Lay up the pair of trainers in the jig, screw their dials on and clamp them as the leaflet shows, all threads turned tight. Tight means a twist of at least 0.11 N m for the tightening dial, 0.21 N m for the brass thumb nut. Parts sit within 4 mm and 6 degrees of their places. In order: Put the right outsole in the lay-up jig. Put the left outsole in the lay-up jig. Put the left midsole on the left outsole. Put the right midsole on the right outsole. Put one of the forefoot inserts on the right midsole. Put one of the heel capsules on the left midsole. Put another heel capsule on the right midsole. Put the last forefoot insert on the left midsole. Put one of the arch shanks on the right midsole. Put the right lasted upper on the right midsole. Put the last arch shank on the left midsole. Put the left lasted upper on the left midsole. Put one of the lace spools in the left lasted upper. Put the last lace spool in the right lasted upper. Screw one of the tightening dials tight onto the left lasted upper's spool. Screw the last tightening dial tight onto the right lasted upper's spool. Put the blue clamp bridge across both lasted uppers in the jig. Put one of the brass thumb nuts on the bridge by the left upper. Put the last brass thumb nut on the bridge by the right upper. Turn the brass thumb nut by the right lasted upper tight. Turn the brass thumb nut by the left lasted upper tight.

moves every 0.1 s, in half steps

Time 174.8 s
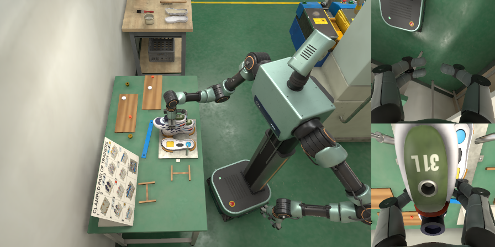C557 R483820456500600500505500400054t500466645i512536647m488538647e555780486 L615839319500600500552500415025t500522629i512480630m488480631e682739310

R544532401
R549558422500502500500
R548574445500504500500
R543570463
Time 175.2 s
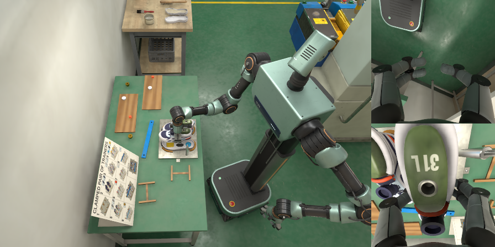C557 R493834441501600501503501400054t500466645i512536647m488538647e565784470 L615839319500600500552500415025t500522629i512480630m488480631e682739310

R531554474498502500500
R516524488
R508506498
hold
hold
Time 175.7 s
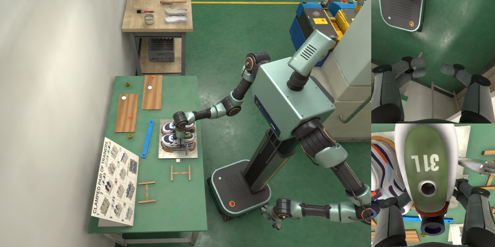C557 R496839438501600500502500400054t500466645i512536647m488538647e570785467 L615839319500600500552500415025t500522629i512480630m488480631e682739310

hold
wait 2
R500512502500500502500
R500528502
R504530501
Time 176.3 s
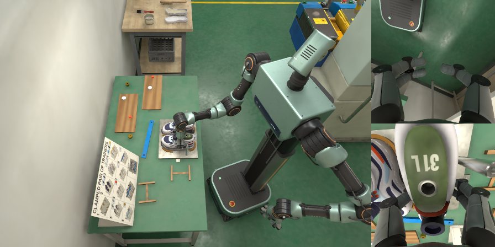C557 R496843438500600500502500400054t500466645i512536647m488538647e570785467 L615839319500600500552500415025t500522629i512480630m488480631e682739310

R502520501
R502516501
R501514504
hold
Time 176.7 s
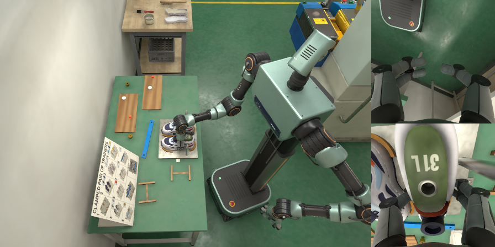C557 R496847438500600500502500400054t500466645i512536646m488538647e570785467 L615839319500600500552500415025t500522629i512480630m488480631e682739310

hold
hold
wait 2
R500502502t500513497i500489499m500490499
Rt500499500i500499500m500499500
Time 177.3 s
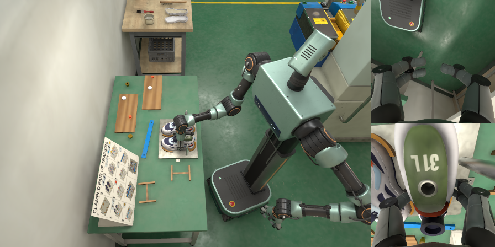C557 R496847438500600500502500400054t500466645i512536647m488538647e570785467 L615839319500600500552500415025t500522629i512480630m488480631e682739310

Rt500498500i500501500m500501500
Rt500498500i500503500m500503500
Rt500497500i500504500m500504500
Rt500493500i500506500m500506500
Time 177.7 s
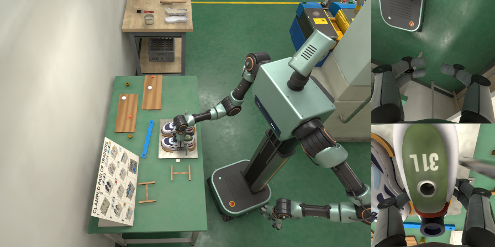C557 R496848438500600500502500400060t500463645i512539647m488541647e570785467 L615839319500600500552500415025t500522629i512480630m488480631e682739310

R503498503t500493500i500504500m500504500
Rt500495500i500501500m500501500
Rt500498500m500498500
hold
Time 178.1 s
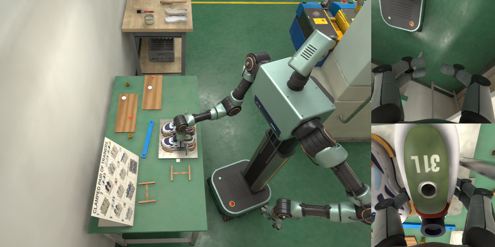C557 R496848438500600500502500400069t500457645i512542647m488543647e570785467 L615839319500600500552500415025t500522629i512480630m488480631e682739310

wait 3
Lt500500501
Lt500505506i500494506m500494506
Lt500519514i500477515m500477515
Lt500537517i500458517m500458517
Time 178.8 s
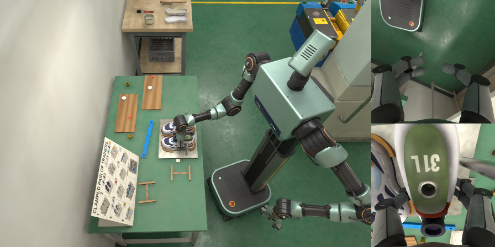C557 R496848438500600500502500400068t500457645i512542647m488543647e570785467 L615839319500600500552500415038t500528636i512473637m488473637e682739310

Lt500542511i500454510m500454510
Lt500531504
Lt500520498i500484498m500484498
hold
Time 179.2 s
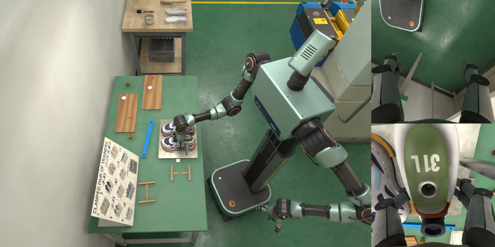C557 R496848438500600500502500400068t500457645i512542647m488543647e570785467 L615839319500600500552500415126t500570647i512428647m488428647e682739310

hold
R500482502 L472496505t500497499i500503499m500503499
R500466502 L442496506500498500500t500488500i500512500m500512500
R500456502 L412494509500494500500
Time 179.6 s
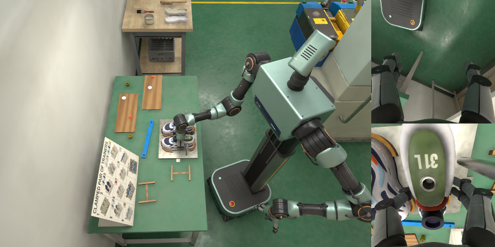C557 R496844438500600500502500400068t500457645i512542647m488543647e570785467 L609839320500600501553501415122t500570646i512431647m488431647e682749316

R502454501 L396494511498494500500t500490500i500511500m500511500
R500452502 L382494512498494500500t500493499i500511499m500510499
R500450502 L382494512498494500500t500494500i500511500m500510500
R500446502500500502500 L380492513500494500500t500495500i500511500m500511500
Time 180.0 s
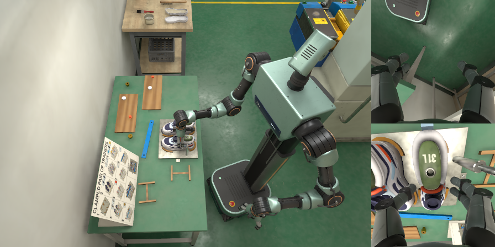C557 R496835438499600500502500400068t500457645i512542647m488543647e570785467 L586838321499600500556500417096t500558646i512446647m488445647e664776337

R500442502499500504500 L383492512500494500500t500494500i500512500m500512500
R497438497496502509500 L383494512498494500500t500493500i500512500m500511500
R489438488495504512500 L385494511498494500500t500492500i500512500m500511500
R469454473497506505500 L383492512500494500500t500491500i500512500m500512500
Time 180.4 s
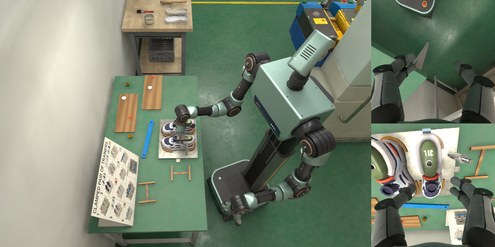C557 R494822437493600498501498400068t500457645i512542647m488543647e570785466 L561837324500600500560500420076t500551646i512459647m488458647e636787350

R448476457501506498500 L383492510500494500500t500491500i500512500m500512500
R438498449502506493500 L383494510498496500500t500491500i500512500m500512500
R441512451502508491500 L381494510498494500500t500491500i500512500m500512500
R458530463502508493500 L387494511t500489500i500505500m500511500
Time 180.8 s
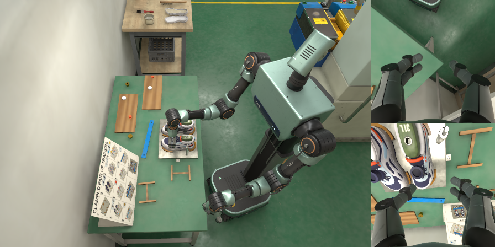C557 R483821428498600500496499400068t500457645i512542647m488543647e557779457 L536836325501600500563500422051t500540646i512473647m488472647e610784354

R472544476501506496500 L392490512499494502500t500488500i500505500m500506500
R489542490 L416492510t500488500i500504500m500504500
R498532499500502500500 L436492507500496502500t500494500i500501500
R502516500 L468496504t500497499i500505499m500504499
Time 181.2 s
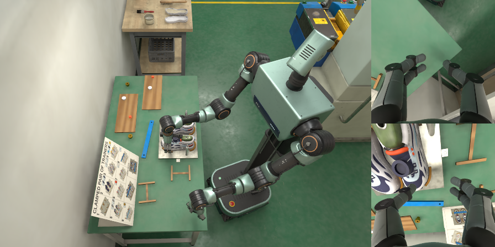C557 R478829424500600501493501400068t500457645i512542647m488543647e552776455 L516835327501600500565500424032t500528646i512478647m488479647e592776354

Lt500496500i500501500m500501500
R502498500 L502498500t500497499i500502499m500502499
Lt500495499i500502499m500502499
Lt500499500i500501500m500499500
